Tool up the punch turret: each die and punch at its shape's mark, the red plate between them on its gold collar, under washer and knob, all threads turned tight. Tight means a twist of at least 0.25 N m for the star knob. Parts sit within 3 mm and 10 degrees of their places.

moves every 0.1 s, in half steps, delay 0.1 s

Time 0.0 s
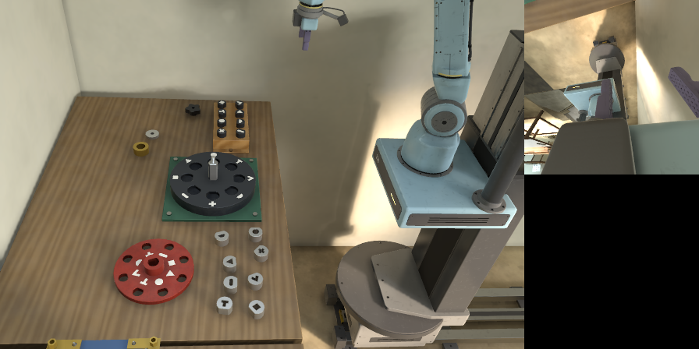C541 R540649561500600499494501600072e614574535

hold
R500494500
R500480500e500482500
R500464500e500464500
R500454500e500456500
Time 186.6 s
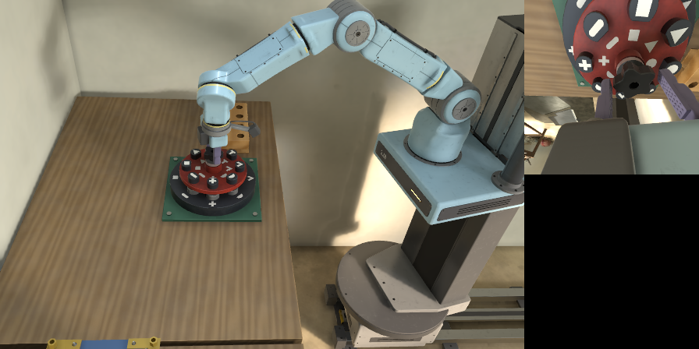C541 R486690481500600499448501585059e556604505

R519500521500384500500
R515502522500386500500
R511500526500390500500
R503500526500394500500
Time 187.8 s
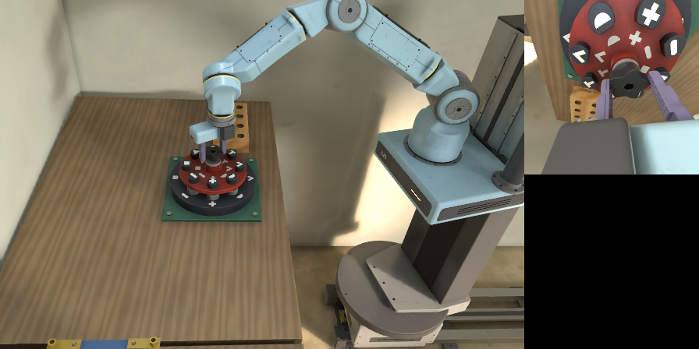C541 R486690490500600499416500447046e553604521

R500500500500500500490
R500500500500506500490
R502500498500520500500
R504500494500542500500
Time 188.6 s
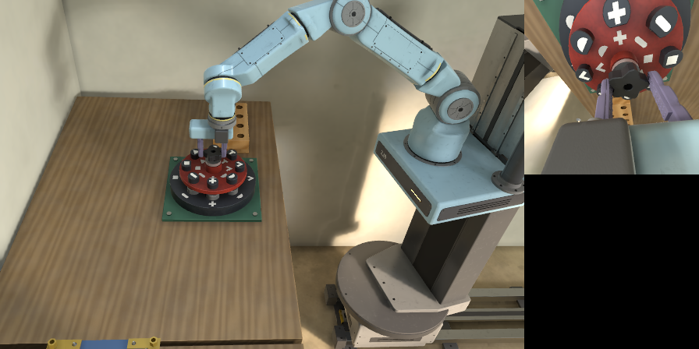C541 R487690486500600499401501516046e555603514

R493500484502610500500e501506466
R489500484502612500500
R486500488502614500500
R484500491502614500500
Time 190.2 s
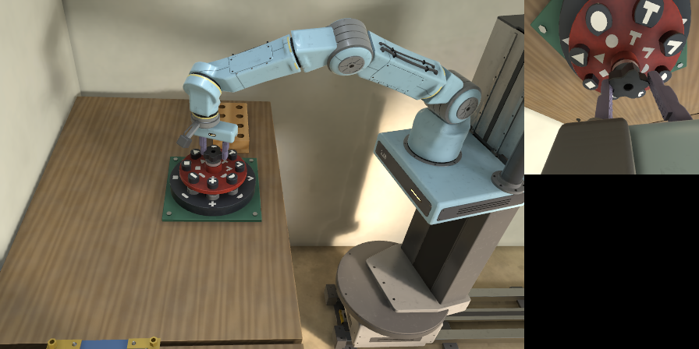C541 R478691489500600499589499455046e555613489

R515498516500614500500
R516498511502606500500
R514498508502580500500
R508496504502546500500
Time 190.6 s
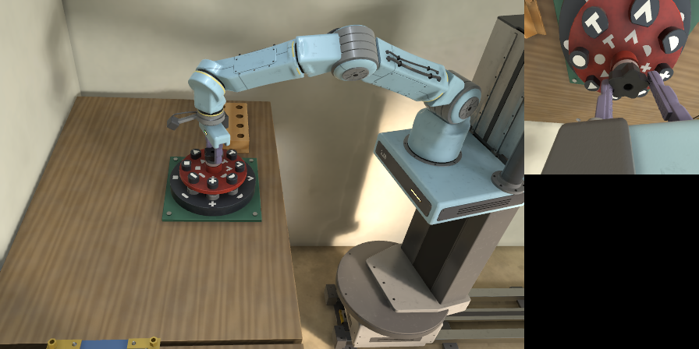C541 R480691491500600499533499406046e558614483

R504496502500520500500
R502496502500506500500
hold
hold
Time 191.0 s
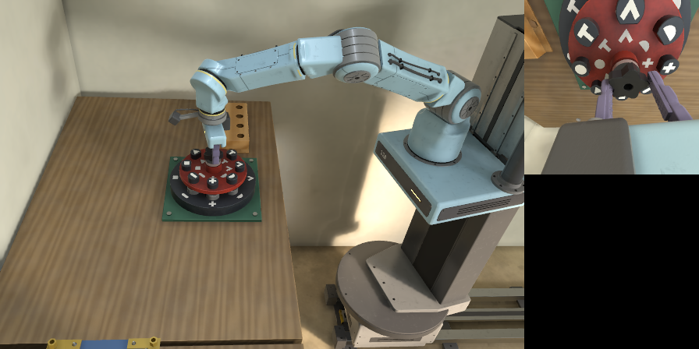C541 R481691491500600499524499403046e558614482

R500496502500500500513
hold
hold
hold
hold
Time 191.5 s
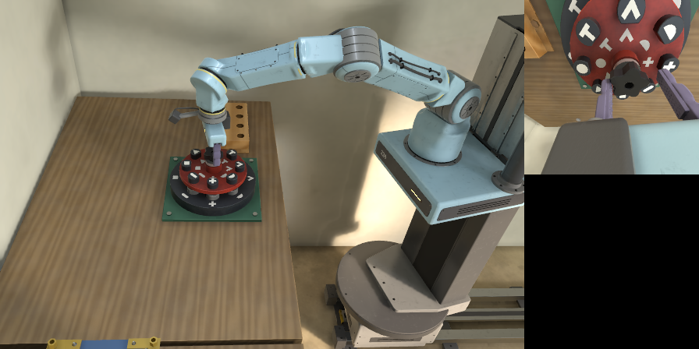C541 R481690492500600499524499403059e558614483

hold
R498502502500492500500
R494502506500478500500
R486500504500452500500
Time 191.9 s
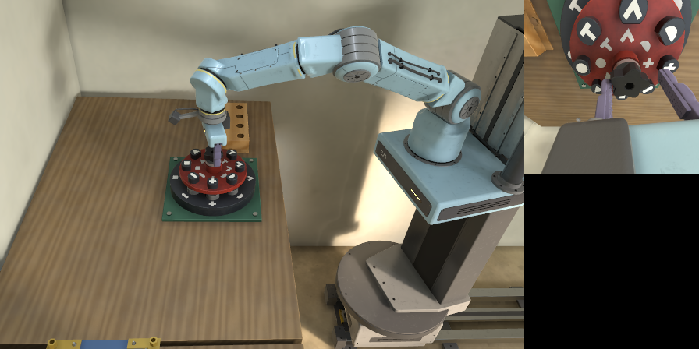C541 R480691492500600499532499405059e557614484

R480500497500418500500
R480500487500396500500
R481500481500386500500
R485500476500384500500
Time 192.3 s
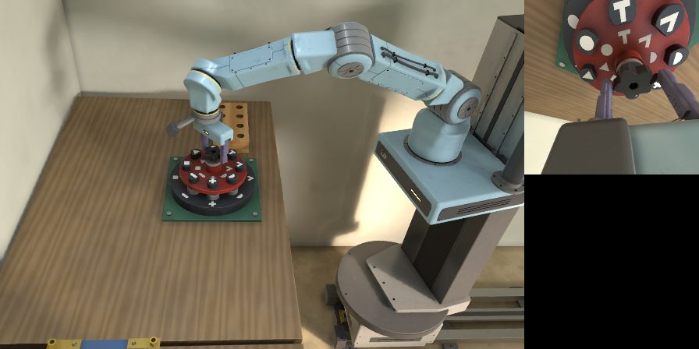C541 R476691490500600499586500450059e554614490

R491502474500386498500
R497500470500384498500
R505500472500384500500
R511500476500386500500
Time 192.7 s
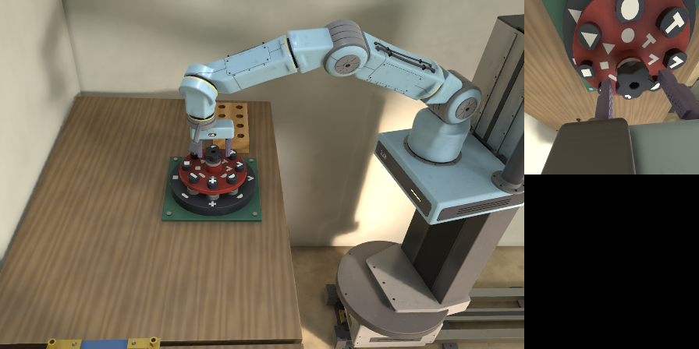C541 R476691484500600499594500534059e553614494

R515500477500386500500
R519500479500384500500
R524500485500384498500
R528500491500384498500
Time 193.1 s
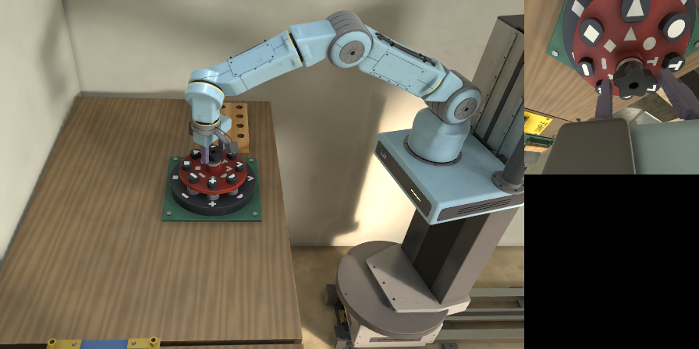C541 R480691480500600499534500594059e554610497

R528500497500384500500
R528498503500384500500
R526500509500384500500
R523502515500386498500
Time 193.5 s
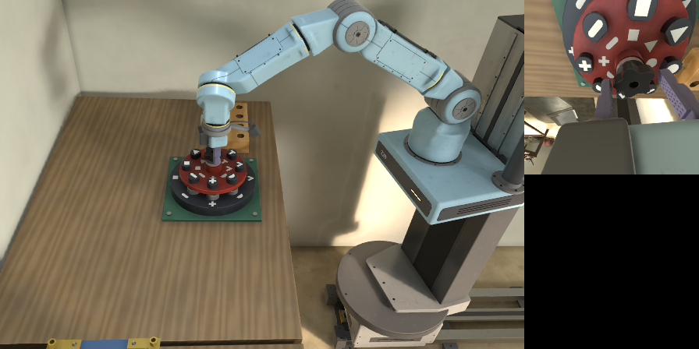C541 R486691481500600500450500587059e556604504

R521500519500386498500
R515500524498388500500
R509500526498388500500
R503500526500390500500
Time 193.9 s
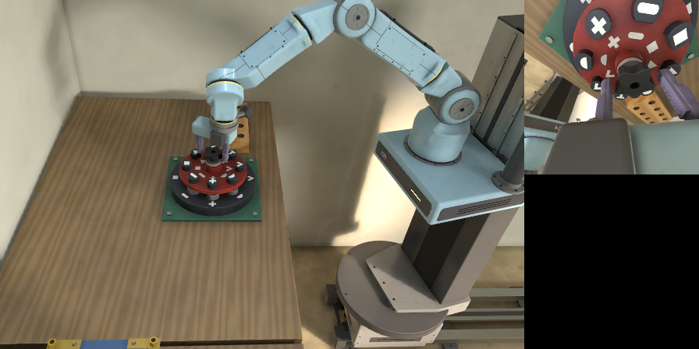C541 R489691486500600499402500519059e556602514

R497500524500396500500
R491500520500406500500
R486500512500434500500
R488502502500460500460
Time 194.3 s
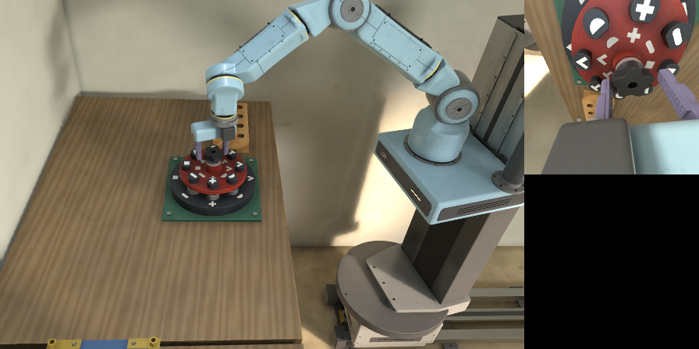C541 R487691490500600500411500454059e554604521

R494500498500482500460
R498500500500496500460
R498500500500500500490
R500500500500502500490
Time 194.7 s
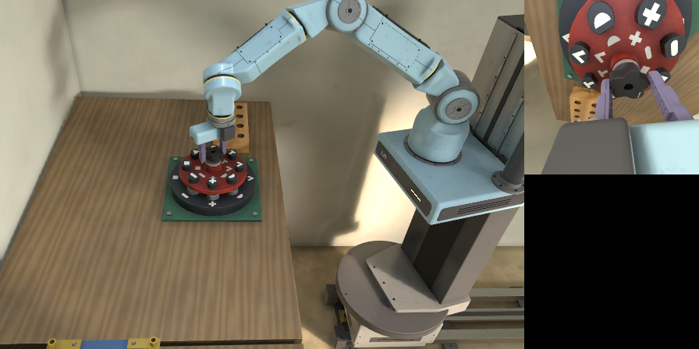C541 R486691490500600500416500446046e553605521

R500500500500502500490
R500500500500504500500
R502500498500516500500
R502500496500538500500
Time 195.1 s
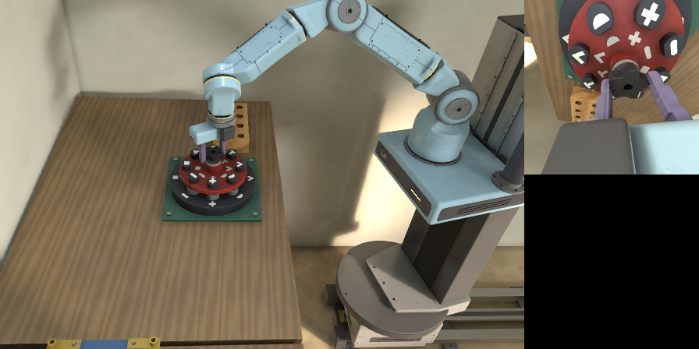C541 R486691490500600499413500451046e553604521

R504500490500568500500
R503500484500594500500
R501500482500604500500
R497500482500608500500e503500468
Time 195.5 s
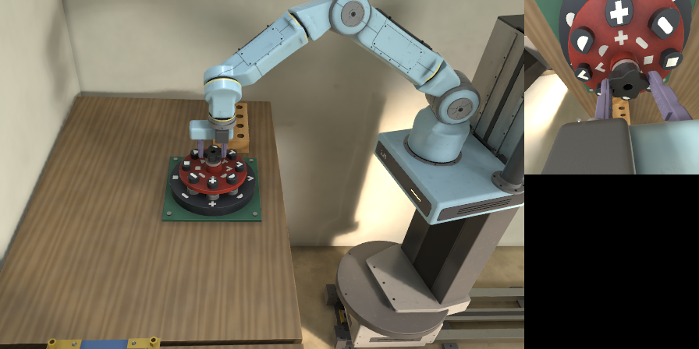C541 R487691486500600499401501512046e555603514

R493500484500610500500e501504468
R489498484500612500500e501508462
R488498486502614500500e501510460
R484498491502614500500
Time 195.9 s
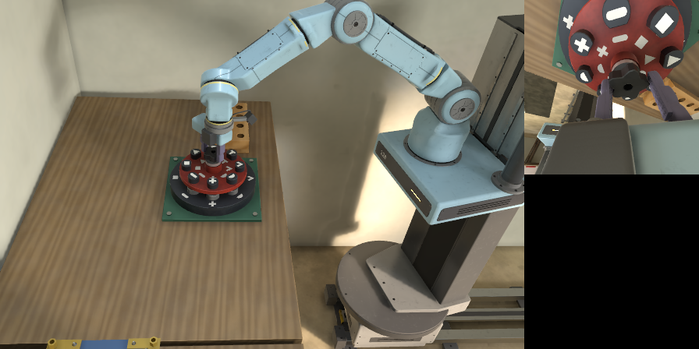C541 R485691483500600499443501582046e555605507

R482498495502614500500
R482498499502614500500
R482498503502614500500
R482498507502614500500
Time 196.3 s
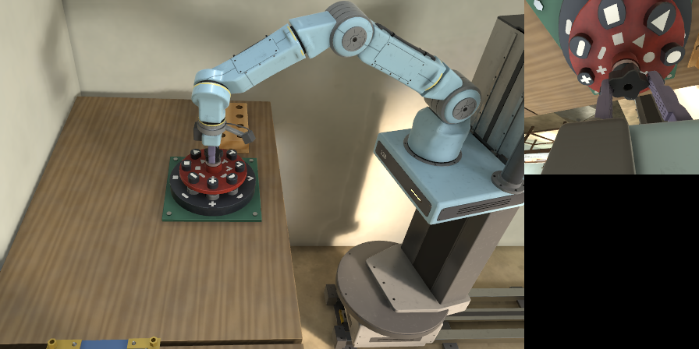C541 R481691482500600499525501597046e554608499

R484498511502614500500
R486498512502614500500
R491498516502614500500
R493498518502614500500
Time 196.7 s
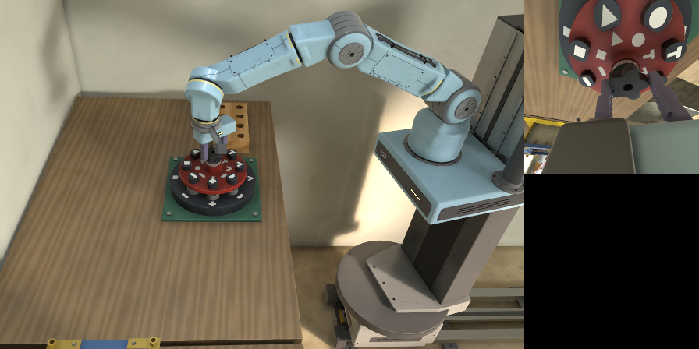C541 R477691484500600499590501544046e554612495

R499498520502612500500
R501498520502612500500
R507498520502612500500
R511498518500612500500
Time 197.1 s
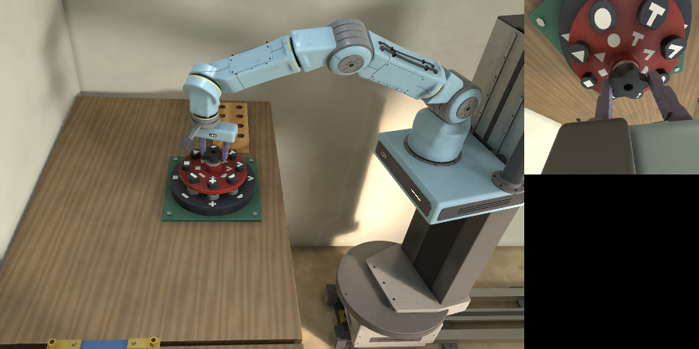C541 R477691489500600499593500462046e555613490

R515498516500614500500
R516496513500612500500
R518496509502612500500
R518496507500604500500
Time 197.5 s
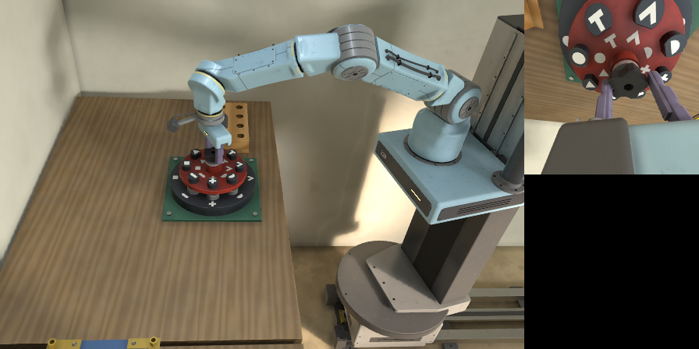C541 R481692491500600499532499405046e558614483

R514496504500578500500
R510496502502546500500
R506496502502524500500
hold
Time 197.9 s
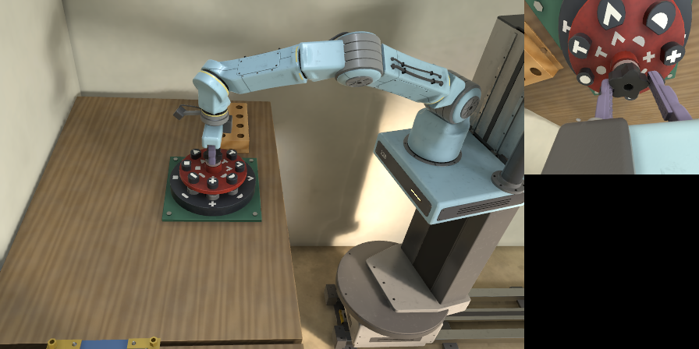C541 R482692491500600499494499400046e559615479

hold
R502496502500504500514
hold
hold
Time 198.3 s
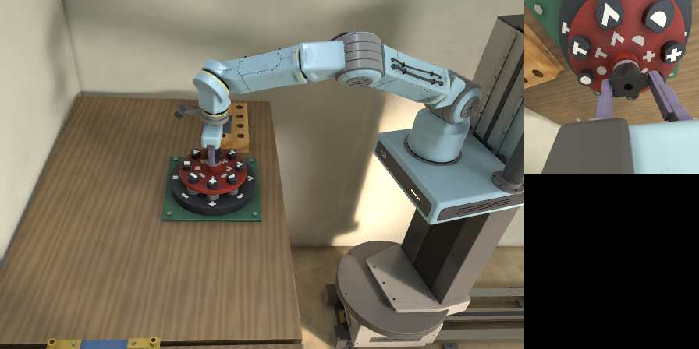C541 R483691492500600499493499400053e559614479

hold
R500500500
R500494502
R500482504
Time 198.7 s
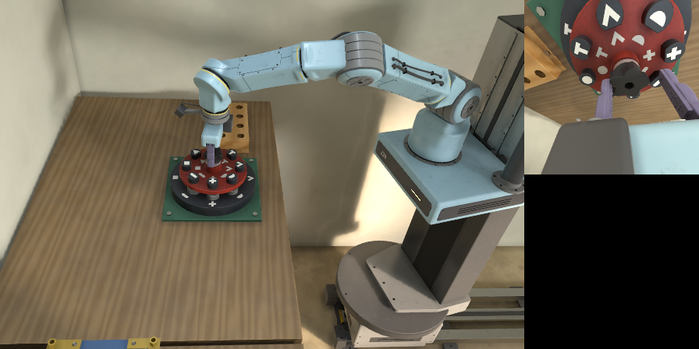C541 R483690492500600499492499400060e560614479

R500454504
R498424504
R492406512500494500500
R483404527500488500500
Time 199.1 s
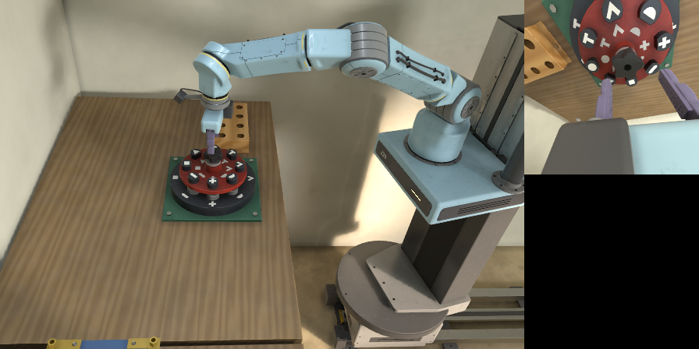C541 R482676493500600499494499400060e561608482

R470424549500480498500
R460452565500472498500
R456480572500470500500
R462494563500472500500
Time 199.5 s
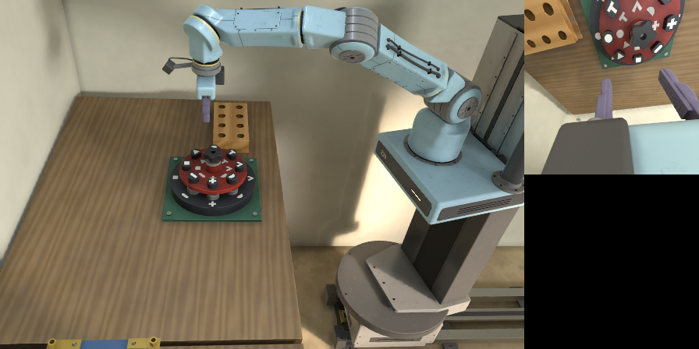C541 R474664506500600499513499401060e555609496

R475500541500482500500
R487502522500492500500
R494500508500496500500
R498500502
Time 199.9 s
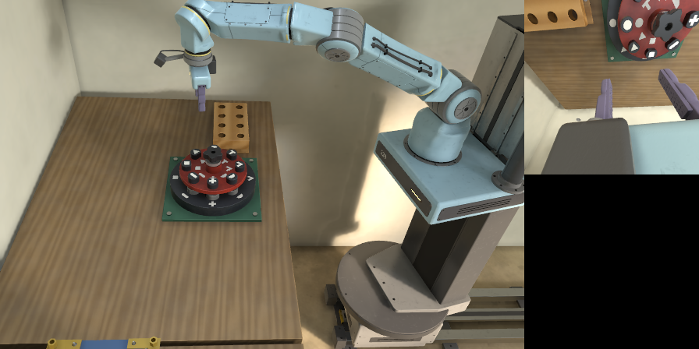C541 R471663512500600499522499402060e552612502

hold
hold
hold
hold
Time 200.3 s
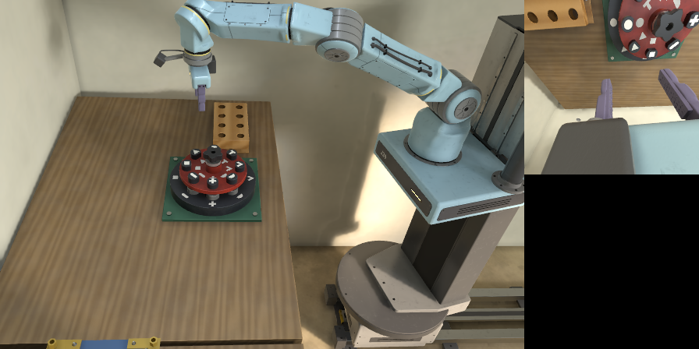C541 R471664512500600499522499402060e552612502

hold
hold
hold
hold
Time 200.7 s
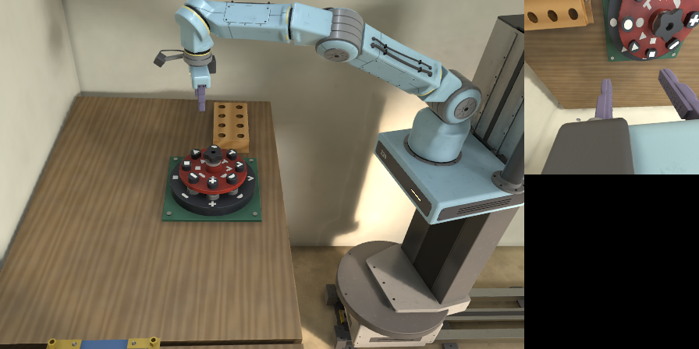C541 R471664512500600499522499402060e552612502

done
